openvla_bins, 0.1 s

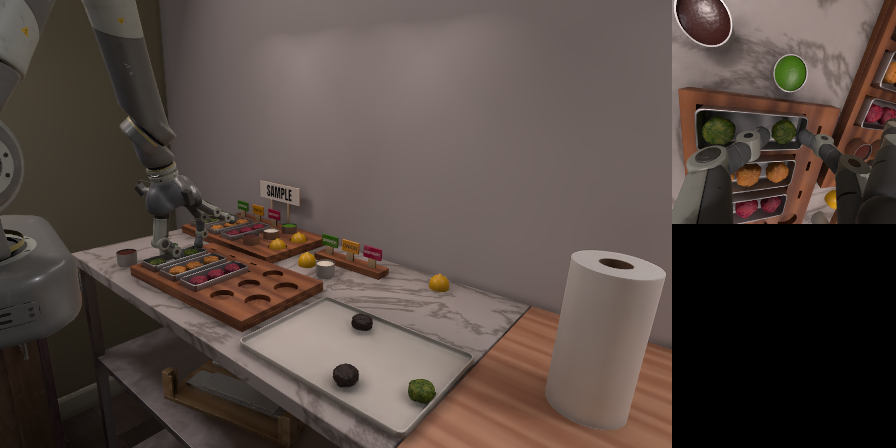R -344 51 1005, 11 86 50, 49 -49 72, 37, tips 0 -31 176, 30 125 157, 0 30 178, -30 122 160. Base. Camera 392, 3 -96 -28

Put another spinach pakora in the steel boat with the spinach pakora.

128 126 127 128 128 128 70 128 128 128 128 128 128 128 128 128 128 128 128 128 128 128
